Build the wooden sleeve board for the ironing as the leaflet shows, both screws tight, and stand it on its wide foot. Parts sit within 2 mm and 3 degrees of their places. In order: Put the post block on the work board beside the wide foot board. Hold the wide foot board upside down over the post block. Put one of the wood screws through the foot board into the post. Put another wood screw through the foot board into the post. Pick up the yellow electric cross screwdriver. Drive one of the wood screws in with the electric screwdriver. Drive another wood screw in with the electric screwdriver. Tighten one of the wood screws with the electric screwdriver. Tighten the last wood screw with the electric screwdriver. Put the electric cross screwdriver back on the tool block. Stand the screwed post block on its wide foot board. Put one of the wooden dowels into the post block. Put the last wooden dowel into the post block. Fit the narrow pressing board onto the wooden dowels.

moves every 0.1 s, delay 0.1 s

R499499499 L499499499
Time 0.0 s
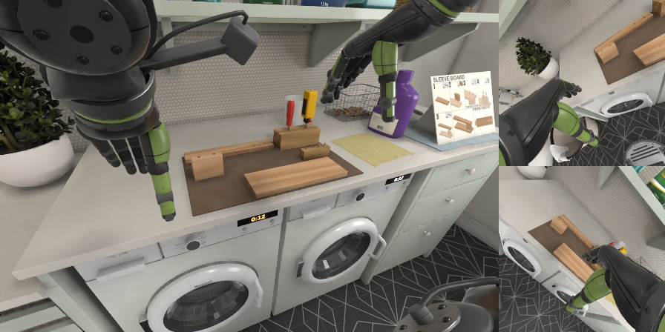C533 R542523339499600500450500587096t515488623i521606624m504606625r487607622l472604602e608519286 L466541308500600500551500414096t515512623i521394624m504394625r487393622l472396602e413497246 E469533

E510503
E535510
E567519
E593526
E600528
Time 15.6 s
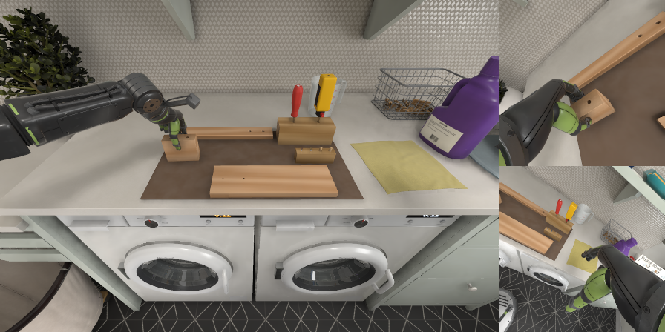C541 R589521303488599497508504600096t515488623i523606624m506606625r490540566l479539560e622515224 L443591386500600500505500400030t515475624i524430625m505430625r490457556l478458551e399537300 E500541

R484502504495509514500e500499506
R482502504494510516500e500499508
R481501505493511517500e499498507
R480501505492512518500e499497507
R478501506490514520500e499497507
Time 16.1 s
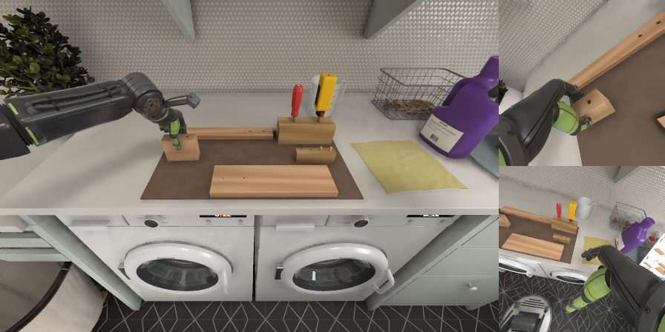C541 R579522306460591492522518596096t515488623i523606624m506606625r490540566l479539560e622514227 L443590386500600500505500400030t515475624i524430625m505430625r490457556l478458551e399537300 E500541

R478501506489516521500e499497508
R478500507487517522500e499497508
R478499508485518523500e499497509
R479499509483519523500e499497510
R479499510481520524500e499497511
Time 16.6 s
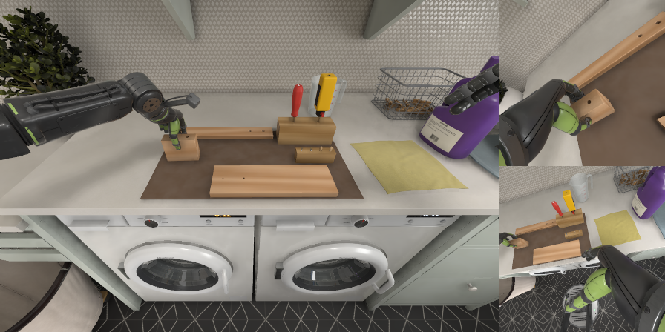C541 R566522311425565492536551578096t515488623i523606624m506606625r490540566l479539560e621512231 L443590386500600500505500400030t515475624i524430625m505430625r490457556l478458551e399537300 E500541

R480498511478521524500e499498511
R481499511476522524500e498498512
R483499512474523524500e498498512
R484500513471524524500e499498512
R485501514469524523500e499499513
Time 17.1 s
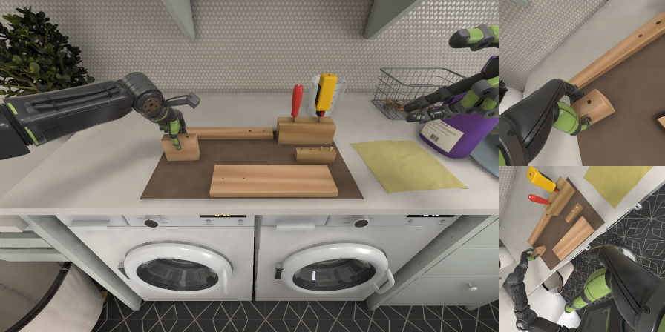C541 R555520318404525509526591533096t515488623i523606624m506606625r490540566l479539560e620511237 L443590385500600500505500400030t515475624i524430625m505430625r490457556l478458551e399537299 E500541

R486503514467523523500e498499514
R488504515465523523500e498500514
R489504515463524522500e498500514
R490506514461523521500e498501514
R491508513459522521500e498501515
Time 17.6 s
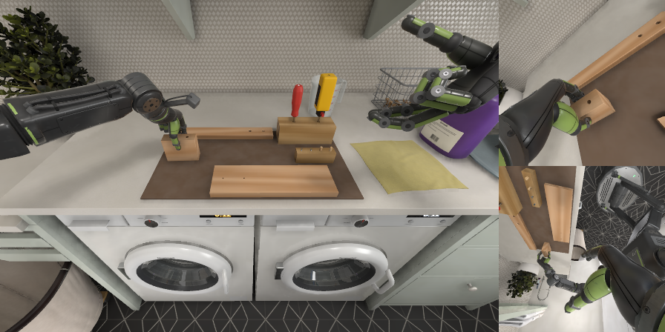C541 R548522328411501546484593467096t515488623i523606624m506606625r490540566l479539560e620511244 L443590385500600500505500400030t515475624i524430625m505430625r490457556l478458551e399537299 E500541

R492509513458521521500e499502515
R492510513457520521500e499503515
R492511512455519521500e498503515
R493512510455518520500e498503515
R493511509455517519500e498504514
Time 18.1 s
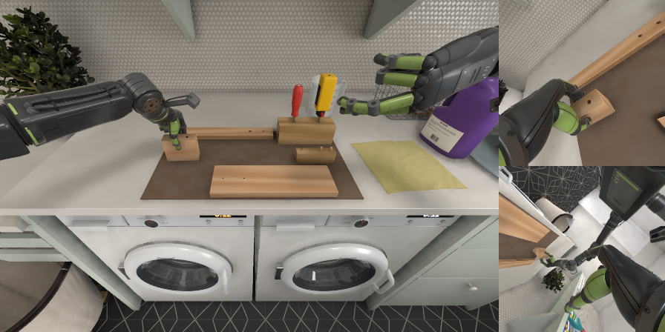C541 R544528337432520571435529430096t515488623i523606624m506606625r490540566l479539560e619512251 L443590385500600500505500400030t515475624i524430625m505430625r490457556l478458551e399537299 E500541

R493511509454515520500e498505515 Li497520494m500518493r500499500
R493511509455514520500e498505515
R494510509455513519500e498505514
R494509508456512519500e498506513
R494508508457512519500e499506512
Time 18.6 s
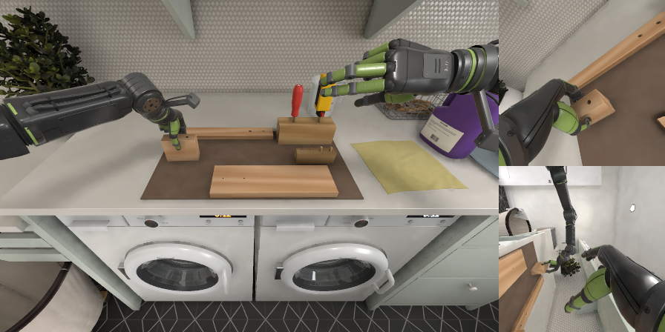C541 R541536343437554556422450462096t515488623i523606624m506606625r490540566l479539560e618514259 L443590385500600500505500400030t515475624i523431625m506430625r490457556l478458551e399537299 E500541

R495507509458511519500e499506512
R497507510459510520500e498507513
R498507511460509519500e498507512
R498507511462508519500e498507512
R498507511464508519500e498506511
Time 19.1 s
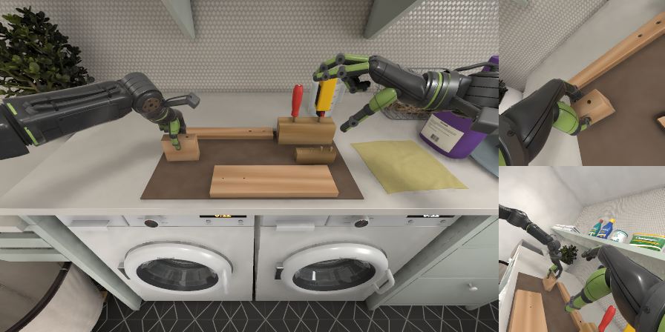C541 R538541348421559518450422538096t515488623i523606624m506606625r490540566l479539560e617518266 L443590385500600500505500400030t515475624i523431625m506431625r490457556l478458551e399537299 E500541

R500507511466507518500e498506510
R501506511469506517500e498506509
R502507511471506516500e498506509
R502507511473506515500e498506508
R502507511475506514500e498506508
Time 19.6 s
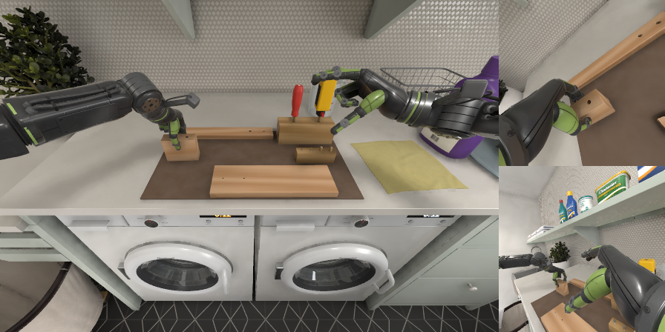C541 R538545354406534498480450584096t515488623i523606624m506606625r490540566l479539560e616521270 L443590385500600500505500400030t515475624i523431625m506431625r490457556l478458551e399537299 E500541

R502507510477505513500e498504507
R503506509480504512500e498504507
R503506508482504511500e499504505
R502506506485504509500
R502505505488503508500
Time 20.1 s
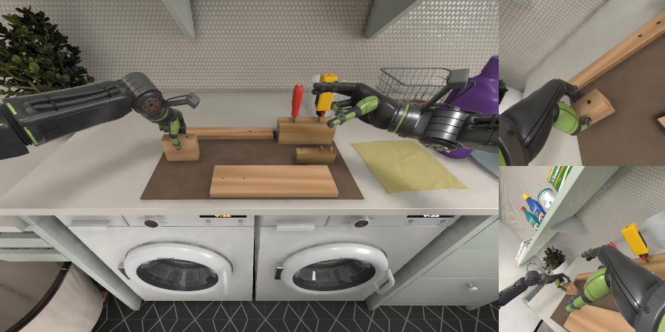C541 R539548360401512497495482598096t515488623i523606624m506606625r490540566l479539560e616523272 L443590385500600500505500400030t515475624i523431625m506431625r490457556l478458551e399537299 E500541

R502504504490503507500
R501503503492502505500
R501501501495501503500
R500500500497501501500
R500499499
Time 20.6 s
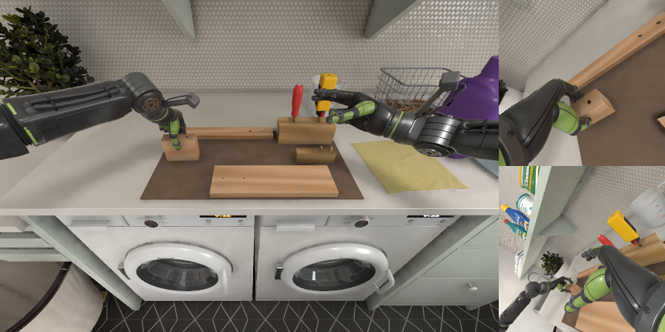C541 R540550363400500500500499600096t515488623i523606624m506606625r490540566l479539560e616524273 L443590385500600500505500400030t515475624i523431625m506431625r490457556l478458551e399537299 E500541

R500498498500500500500
hold
hold
R499499499
hold
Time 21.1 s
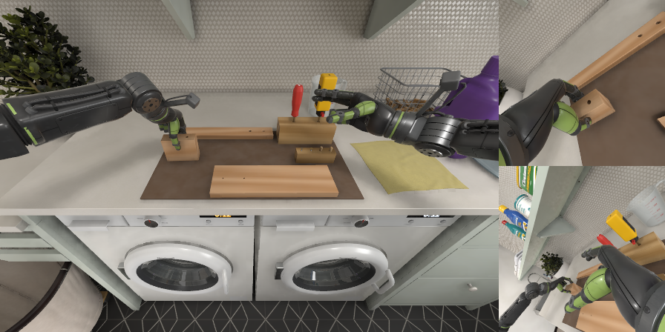C541 R540550363400500501501500600096t515488623i523606624m506606625r490540566l479539560e616524273 L443590385500600500505500400030t515475624i523431625m506431625r490457556l478458551e399537299 E500541

hold
R500498498
R500497497501501501500
R500495494502503502500e503501496
R500493491503505502500e503498493
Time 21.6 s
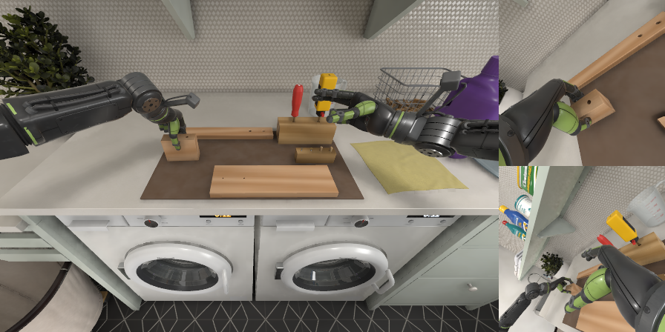C541 R540550363400500502502500600096t515488623i523606624m506606625r490540566l479539560e616524273 L443590385500600500505500400030t515475624i523431625m506431625r490457556l478458551e399537299 E500541

R500492488503506502500e504496490
R501493486503507502500e505496488
R501495485502509501500e505496487
R501498484500509500500e506497485
R499501482499508499500e505498486 Lt502467487i498519494m500517493
